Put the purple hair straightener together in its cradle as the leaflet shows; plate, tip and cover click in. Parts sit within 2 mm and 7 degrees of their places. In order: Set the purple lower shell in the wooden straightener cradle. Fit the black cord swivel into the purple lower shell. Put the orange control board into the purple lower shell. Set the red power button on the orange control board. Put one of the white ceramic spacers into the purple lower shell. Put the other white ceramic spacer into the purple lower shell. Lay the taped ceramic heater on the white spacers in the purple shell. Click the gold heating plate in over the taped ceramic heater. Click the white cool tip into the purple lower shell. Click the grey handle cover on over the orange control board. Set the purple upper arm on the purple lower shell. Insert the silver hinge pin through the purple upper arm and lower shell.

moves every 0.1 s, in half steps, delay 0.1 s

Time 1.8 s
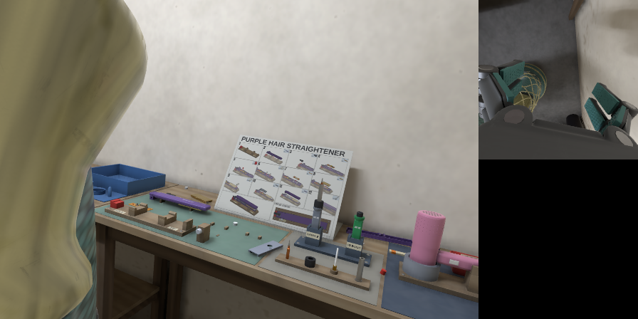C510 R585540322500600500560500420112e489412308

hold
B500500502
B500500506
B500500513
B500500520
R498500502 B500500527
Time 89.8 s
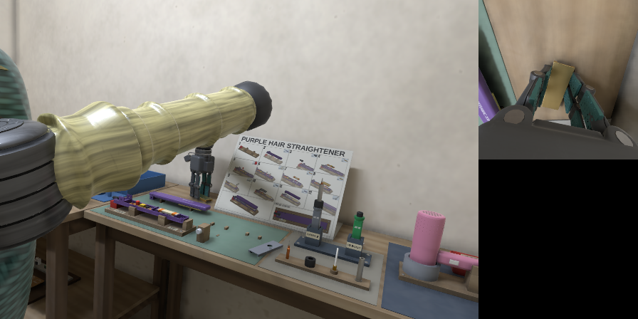C510 R469588557500600500572500569034e503502446

R480432463500498500500e519454472
R474434434500494500500e536444454
R471450406498490500500e547446442
R474468391498486500500e554452434
R477480384498484500500e554458432
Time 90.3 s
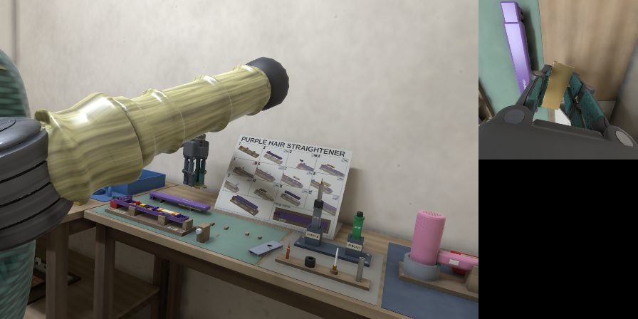C510 R463574538501600501567498574034e514489433

R476490382498484502500e552464433
R476496380496484503500e548470433
R478500380496484501500e544476436
R478500382498484500500e540480437
R478500382498484500500e537482440
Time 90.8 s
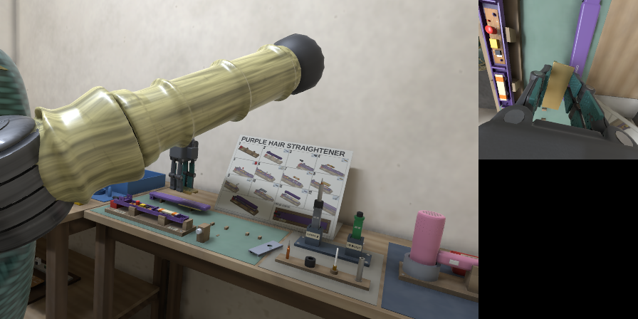C510 R457572507501600502556498583034e526480415

R479502384496484501500e535486442
R481508396496486501500e531492451
R485514413498488500500e525496460
R488518439498492500500
R493516467498494500500
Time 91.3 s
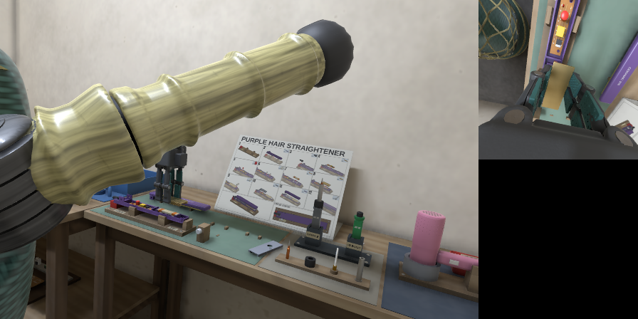C510 R452575482501600501546499589034e533477403

R497512486
R499508496
hold
hold
hold
R498508500
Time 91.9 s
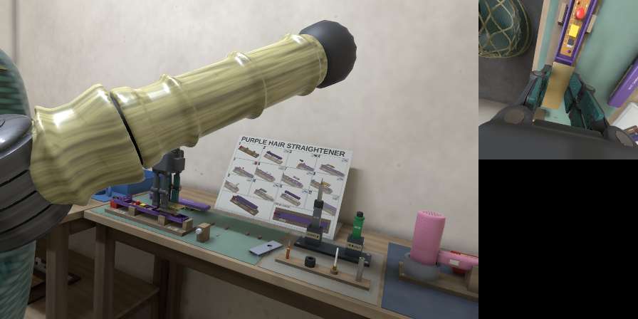C510 R452576480500600500544499590034e534478403

R498516500
R498518500
R498512500
R500510500
R500508500
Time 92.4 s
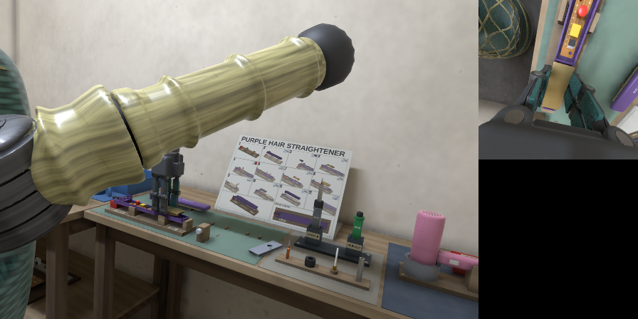C510 R452580480500600500544500590034e533479404

hold
hold
hold
R500508500e503512504
R500516500
R500522500
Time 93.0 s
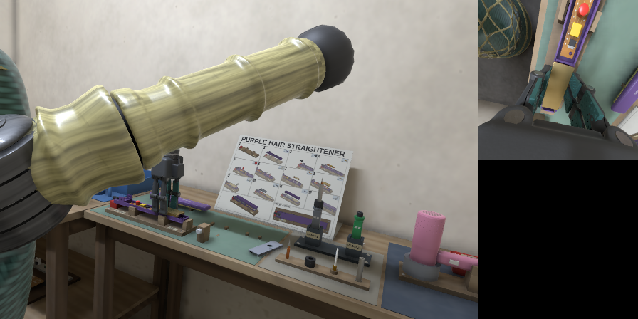C510 R452581480501600500544499590034e534480404

R500528500
R500530500
hold
hold
R500520500
R500512500
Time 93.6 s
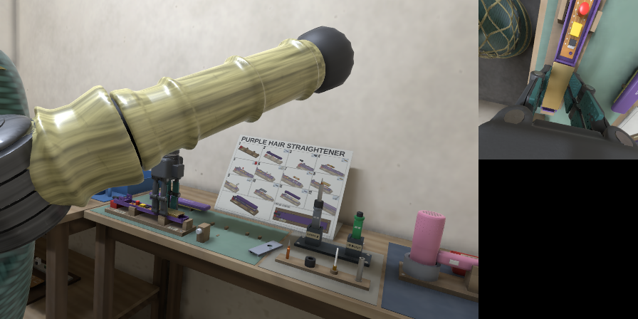C510 R452581480501600500544499590034e533480404

R500506500
R500500500500500502510
R500498500500500502508
R500498500500500500500
hold
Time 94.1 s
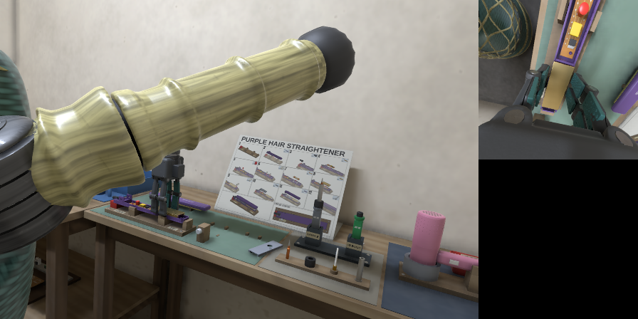C510 R452581480500600500544500590042e534480404

hold
hold
R498482500e503498495
R498462500e504490487
R502436500e500474478
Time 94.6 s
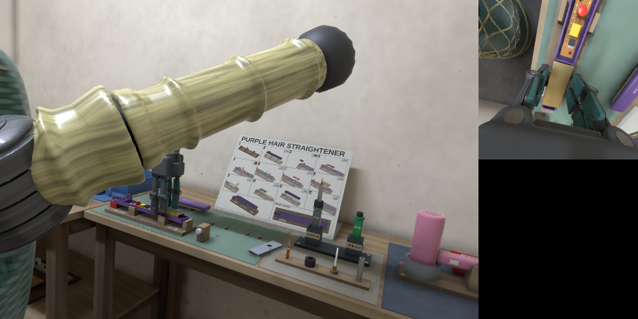C510 R452577480500600500544500590042e534479403

R506416499e500464467
R516396499e504462456
R530390498e506464450
R549392498498502500500e511470443
R565400499e514478440
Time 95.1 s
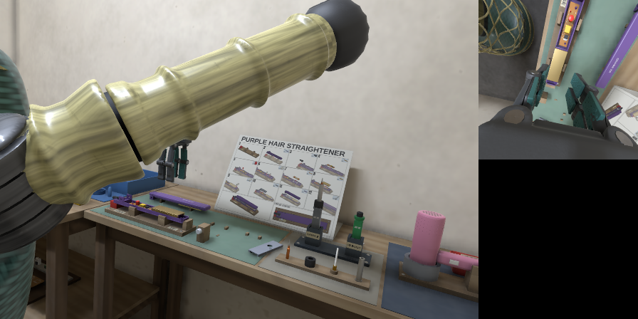C510 R460548480500600500545500589042e535470391

R581414498500504500500e520488437
R593426498500504500500e524496438
R603440496498504500500e525504440
R609452496498504498503e524510444
R613464496500504498500e524516448
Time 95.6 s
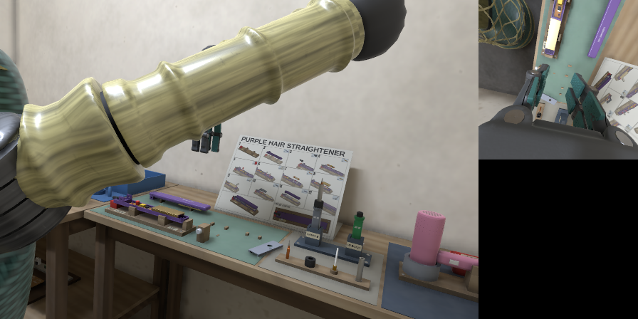C510 R484531479499600500548500588042e541469374

R617472495500504498500e525518450
R620480496500506498500e522518457
R620486496500506498500e519520462
R620492496500506498500e518522466
R622496496500506498500e516522470
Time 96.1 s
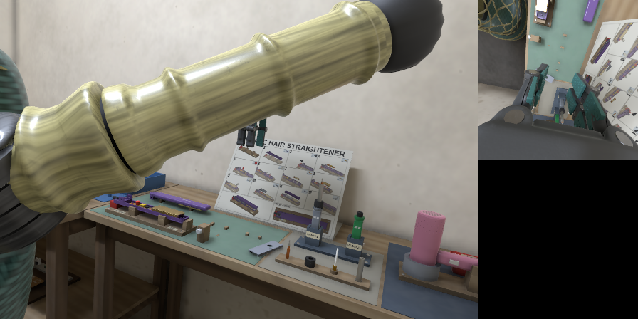C510 R516526477499600500552500585045e547475362

R622500496500506498500e516522476
R620506496e515524481
R622512498500504498500e513524485
R622518498500506498503e513524491
R618526499502506498500e511524496
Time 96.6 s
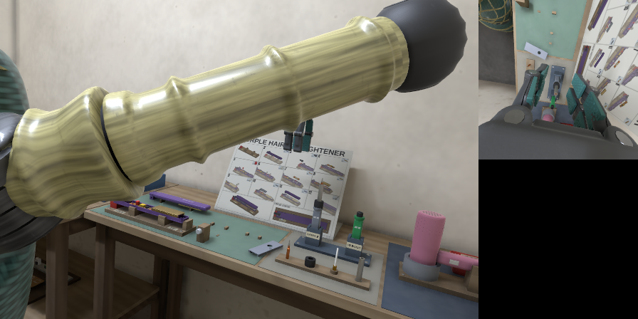C510 R552528476499600500556501583048e551481357

R614534500502506498500e510526500
R612546500500506498500e509528506
R609558503500506498500e511530512
R597574505e511536514
R583588506501504496500e513542516
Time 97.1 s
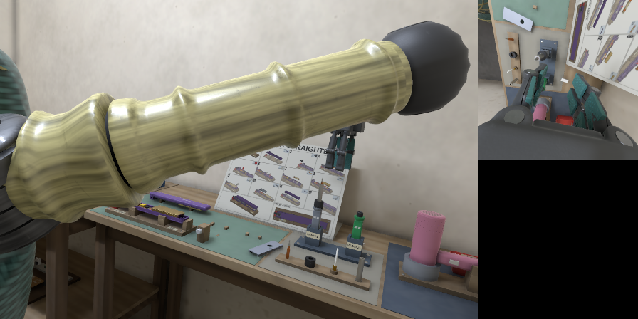C510 R578540476499600500560501580048e554489359

R567602507499506496500
R549612509
R529618513502504498500e511546516
R515620511e511548514
R502608510502502498500e509542513
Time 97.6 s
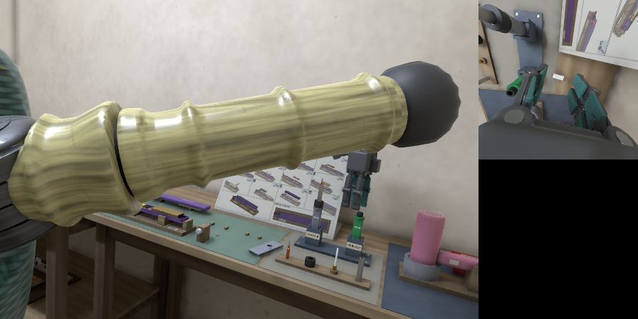C510 R590569478499600500563500578048e557501364

R494590509e506534511
R491558506
R493536504500502500500
R494520501
R496514503
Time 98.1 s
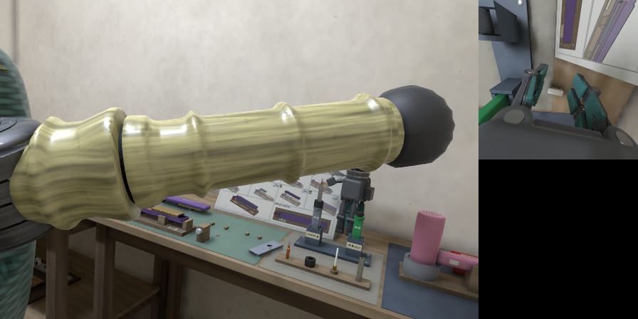C510 R588584480500600500564500577048e558506366

R498506500
hold
hold
hold
R511506496500502498500
R522514489500504498500
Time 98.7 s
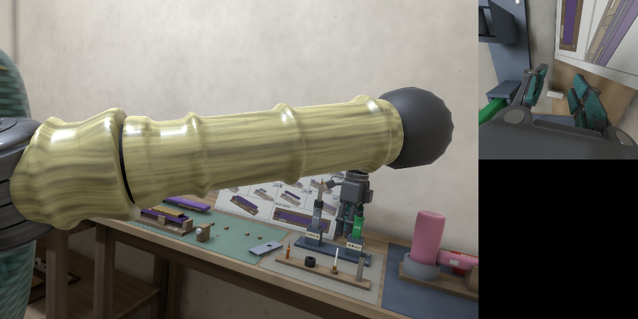C510 R588585480500600500564500577048e558506366

R522522489500504500500
R515522493
R505516497
R500508500
hold
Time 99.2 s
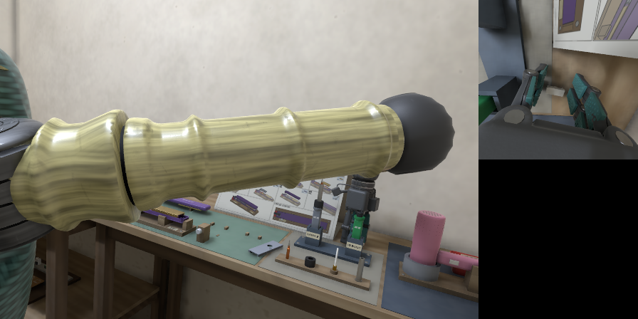C510 R593590478500600500566500576048e558508366

R500500500
R500500500500500500482
hold
R498498500
hold
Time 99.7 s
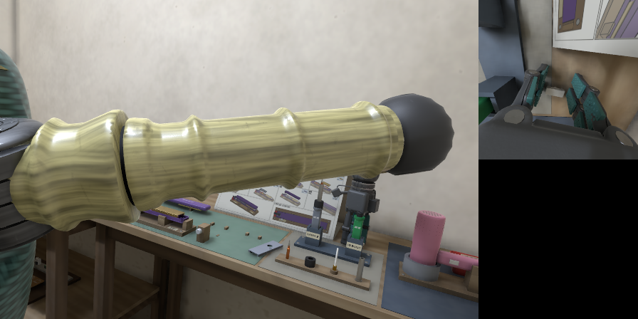C510 R593591478500600500566500576034e558509366

hold
hold
R498482500500500500495e501502494
R498462500500502500500
R494436501500504500500
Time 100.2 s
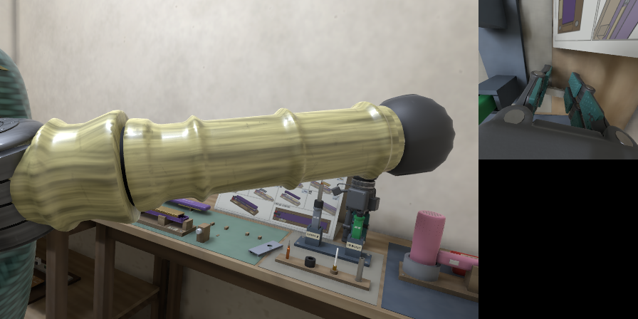C510 R593587478500600500566500575034e558508365

R485416505500508500500
R470400512500516498500e491460496
R456396517500526498500
R439402522500536500500
R422414528498544502500
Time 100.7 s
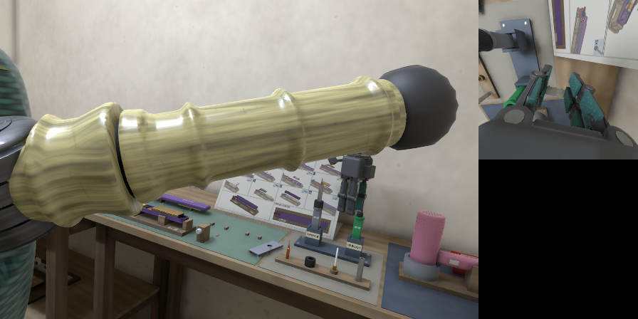C510 R584562481501600501579499561034e556496365

R406430531498554500500e481456518
R399444535500564500500e482460520
R394456531500570500500e480458520
R389464528500576500500e478456523
R386476523500578500500e478458521
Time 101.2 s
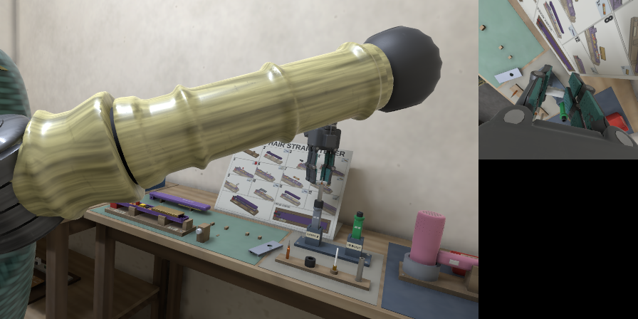C510 R557548489501600500600499505034e550484370

R383482517500578500500e477460519
R382490509500576502500
R382494501500576502500
R380500493500578502500e475456509
R381502485500578500500e475458507
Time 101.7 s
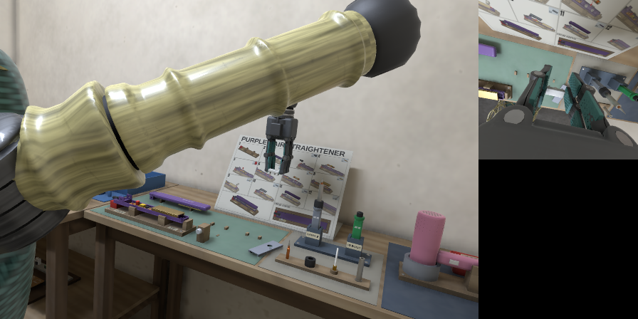C510 R525546491501600500579499438034e543472374

R383508476500578500500e472456504
R386512470500578500500e470454502
R389518463500578502500e470454502
R390526459500576502500e468452502
R395536456500574502500e465454507
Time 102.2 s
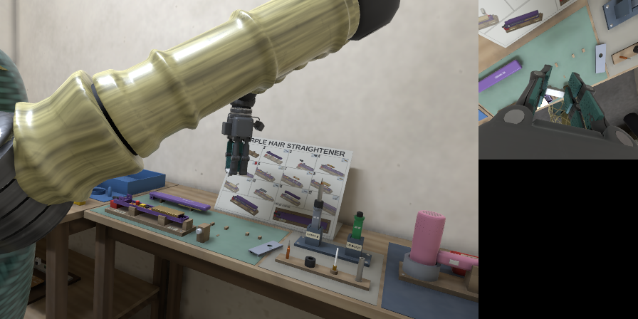C510 R495550482501600500518500402034e535459375

R401546455500570500500e464458511
R410562457500562500500e465468521
R423574460500552500500e467476531
R445580472500542502500e475488538
R468576484500532502500e483498538
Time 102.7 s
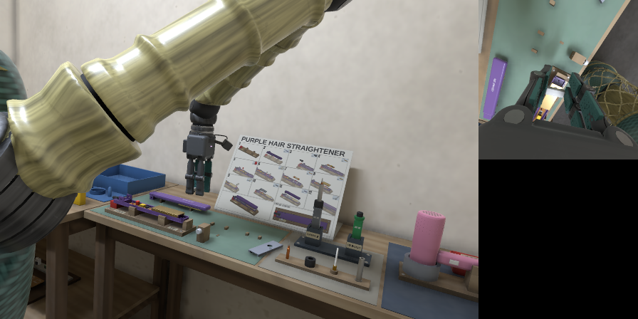C510 R473567472501600500466500406034e525451382

R484556493500522502500e489504529
R493534497500512500500e495504517
R498516498502506500500
R500510500
R500506500
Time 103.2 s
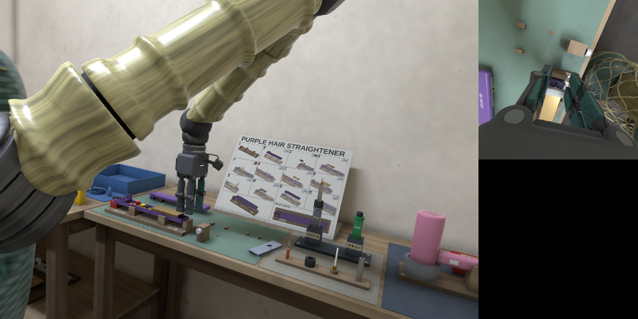C510 R471576471500600500455500411034e523451387

hold
hold
hold
R500506498
R499516496
R500516498
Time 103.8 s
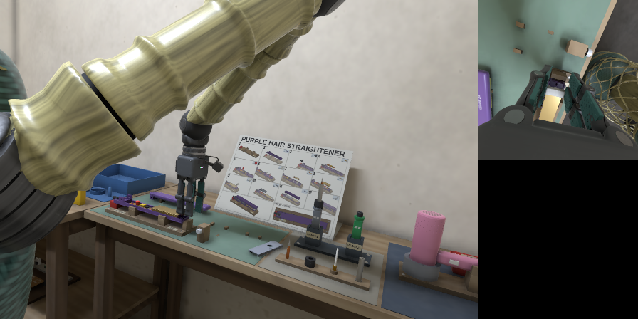C510 R471578470500600500455500411034e523452388

R500510500
R500508500
R500508498
hold
R498502500
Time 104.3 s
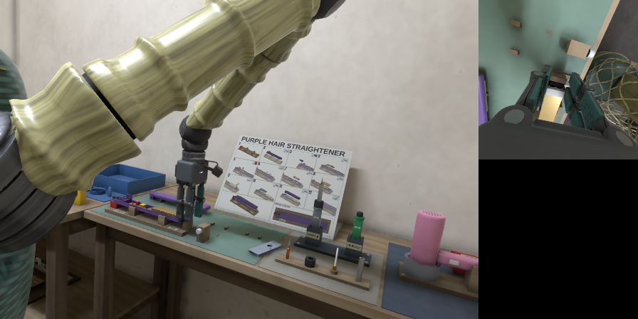C510 R471581470500600500455500411034e523452389

Re504506501
hold
hold
R500498500500498500510
R500498500500498500508
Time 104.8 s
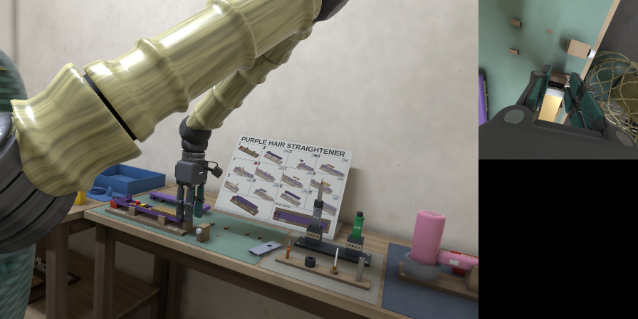C510 R471581470500600500456500410034e524453389

hold
hold
hold
hold
R498486500
R494476501500500500505
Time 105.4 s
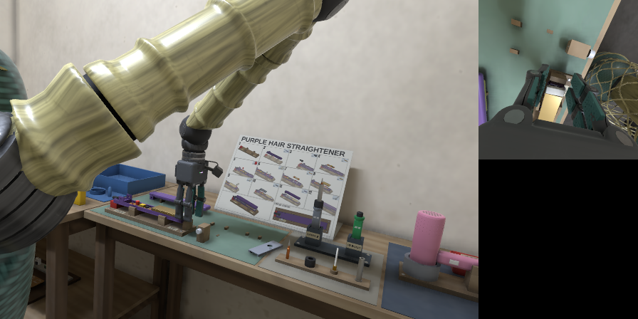C510 R471580470500600500456500410042e524453388

R483478507498492500500
R472490514498480500523e496506519
R467498517498456500500e505522525
R467500517496430501540e512532528
R469500516494414501540e513538532
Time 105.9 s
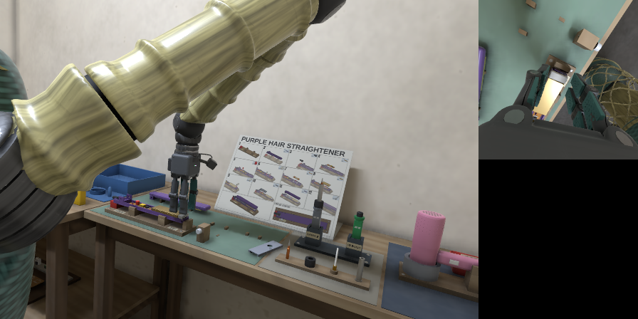C510 R464577473500600498486498401045e524455393

R467502517494404501540e513538534
R466504515494400501540e509538537
R468506515496402499529e504536538
R471512516496406499500e500534539
R472518514496414499500e497530537
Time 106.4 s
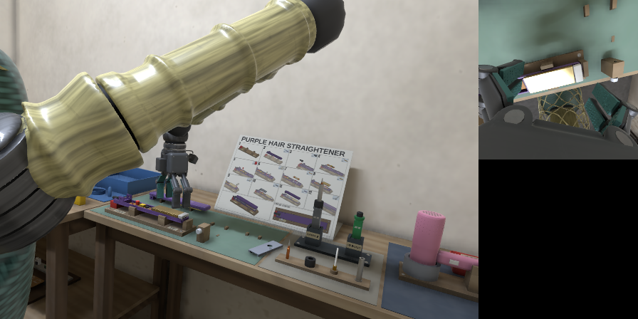C510 R456578478504600495569494428112e525465403

R481522508498436498500e498524529
R491520504500462498500e500518518
R496514501500482500500e502510508
R498508500500492500500
hold
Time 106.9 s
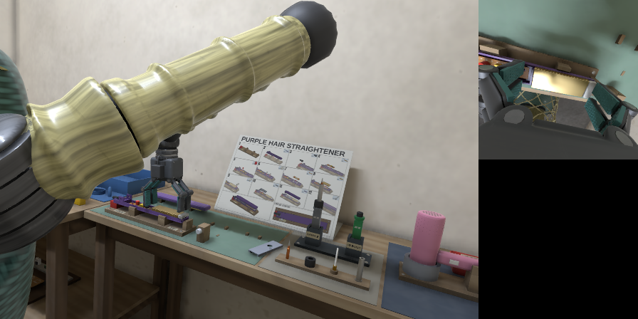C510 R453582479507600496589492456112e525469407

hold
hold
R502506502
R502512502
R500514502502500502500
R500516500503500504500
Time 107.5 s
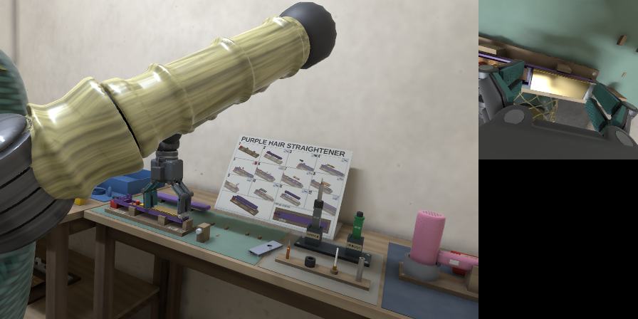C510 R453584479507600496589492456112e525470408

R500518500
R500526500501500504500
R500532500e513524504
R500538500501500504500
R500540500
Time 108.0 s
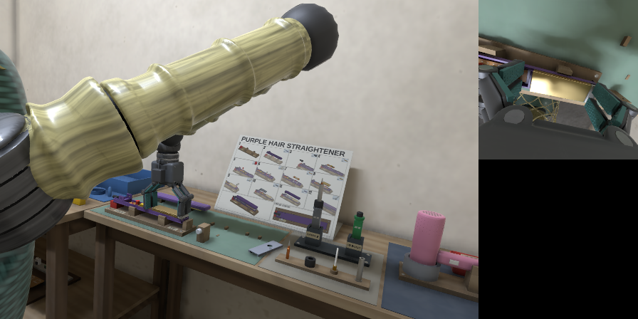C510 R453585479505600498589495455112e526471407

hold
hold
R500546500501500506500
R500552500502500508500
hold
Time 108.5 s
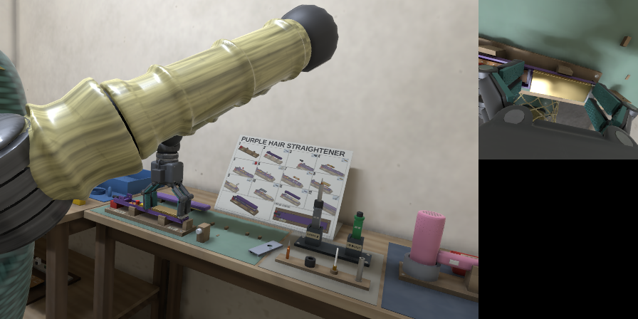C510 R453585479505600499589495455112e526472407

hold
R502542500501500504500
R502532500498500502500
R502520500498500502500
R502510498498500500500e504506501
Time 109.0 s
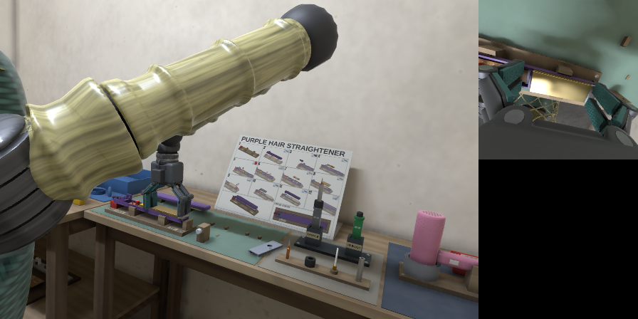C510 R453585479506600497589494456112e526471408

R502502500500500498500e500502502
R502494498e498496500
R502494498500502498500e496494501
R500496500
hold
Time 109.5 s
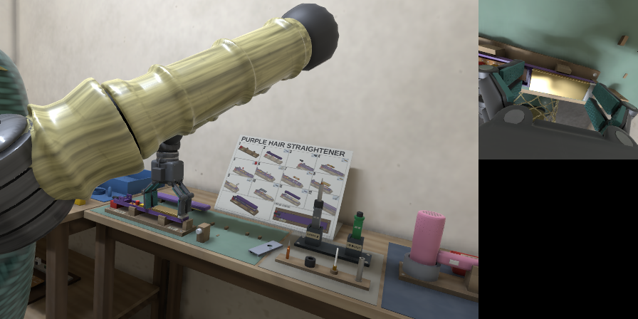C510 R453584479506600497589493455112e526470407

R498500502
hold
hold
hold
R498502500
hold
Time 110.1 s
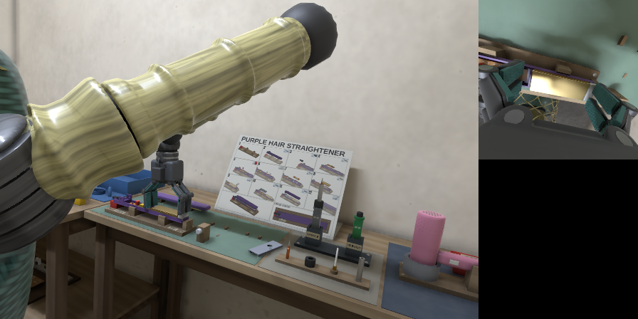C510 R453584479506600497589493455112e525470408

hold
hold
R502484500
R506470499500500500497
R528462488e519490462
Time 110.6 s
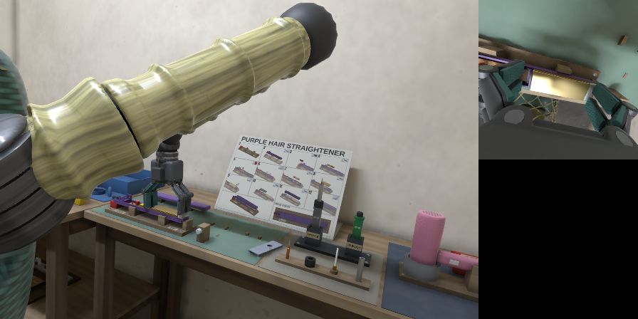C510 R454582480507600497589493455112e525468406

R557464478498502500487e537496440
R586474471500506500500e549502421
R601484465500508502472e555510409
R606492460500510502500e556518403
R608498460500512502485e552522404
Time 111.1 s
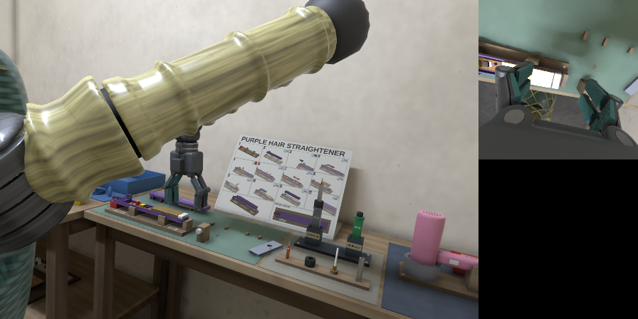C510 R473575473505600497587494451084e538470384

R607500462500514502500e547524407
R607500462500514502479e542526406
R606502460502514502500e536530407
R607506462502514502492e533532410
R607512462500514502500e528534417
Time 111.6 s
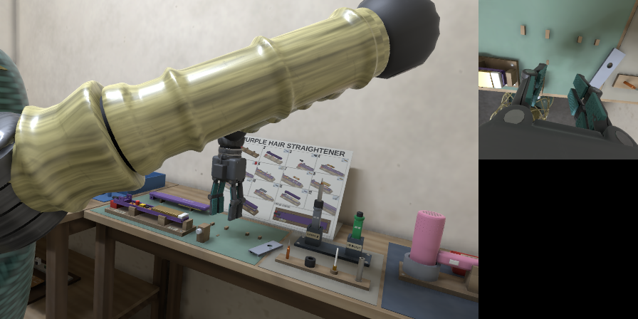C510 R502575462502600499580498440049e550478358

R601520465500514500500e524536428
R584532471502512500500e520536445
R563540477502510500500e515532462
R536536487500506500500e509522484
R515526495500504498500e505512495
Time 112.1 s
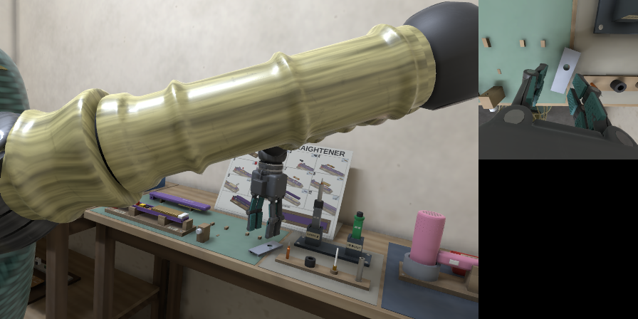C510 R525583454500600500573500432048e555487345

R502516500
R500508500500502500500
R498502500
R498500500
R498500500
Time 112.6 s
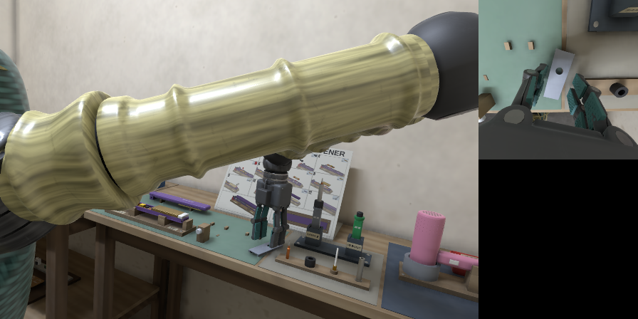C510 R526586454500600500572500431048e555488345

hold
R500502500
R498514502
R499526504
R499524504
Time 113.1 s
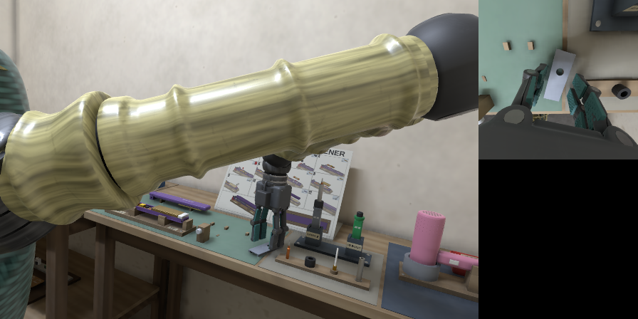C510 R526589454500600500572500431048e555489346

R500514502
hold
hold
R498500500500498500476
hold
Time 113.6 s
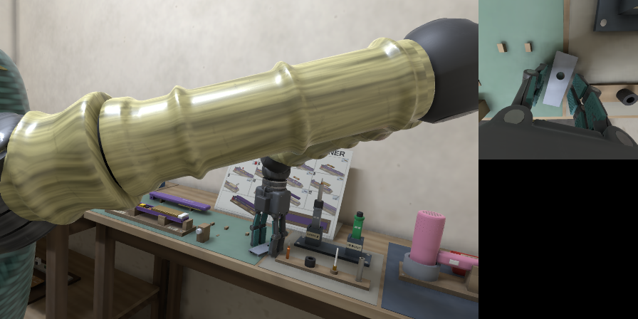C510 R526591454500600500572500431048e555489347

hold
hold
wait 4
R500498498
hold
hold
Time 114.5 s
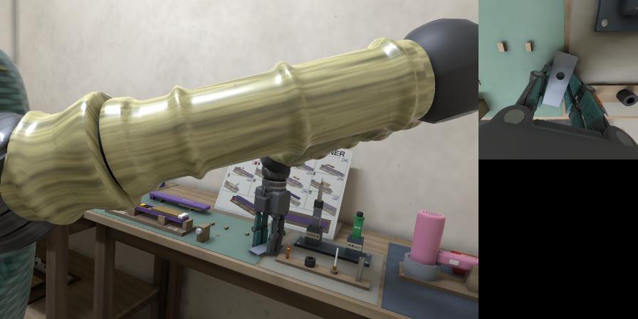C510 R526591454500600500573500431034e555489347

R498498500
hold
R498496500
R498484500
R496466503e498492490
R483444507500496500500e495484495
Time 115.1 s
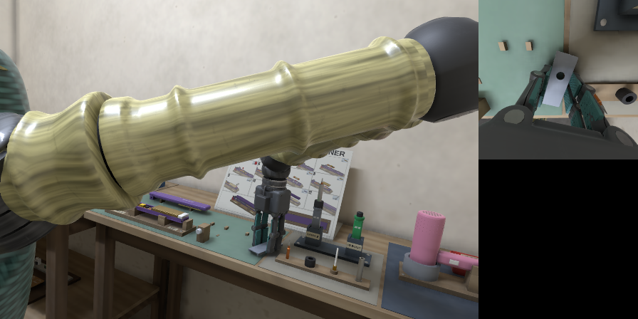C510 R525588454500600500573500431034e555488346

R466432513500490500500e489472506
R436434525500480498500e483462528
R411444534500468500500e480460551
R398462539498454500500e479466567
R396476541500446502500e478474574
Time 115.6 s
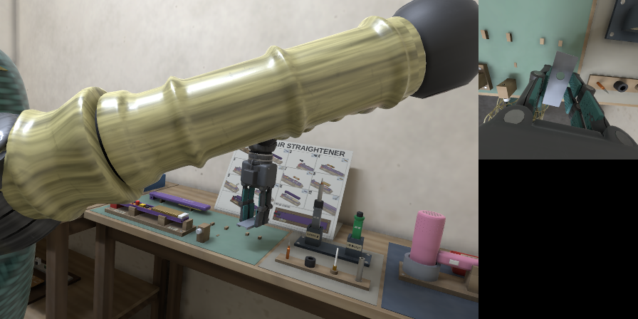C510 R510572460501600500584499446034e550479355

R392490542500438502500e478482582
R388494543500432502500e475486587
R386498543500428502500e471492591
R388500543500430502500e469496592
R391500544500430502500e467498592
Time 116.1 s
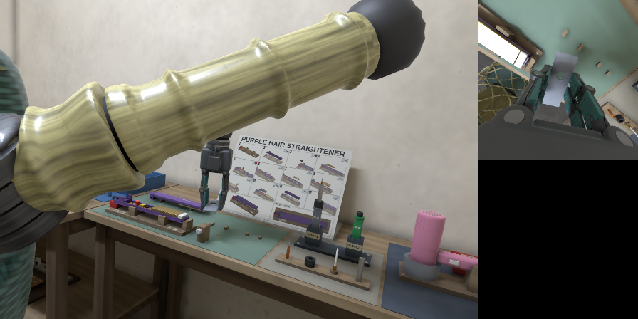C510 R481570471501600500600499504034e543475379

R391502544500430502500e464502593
R390502542500430502500e460506594
R390500542500430502500e455508593
R390502542500432502500e451510591
R394506542500438502500e448512588
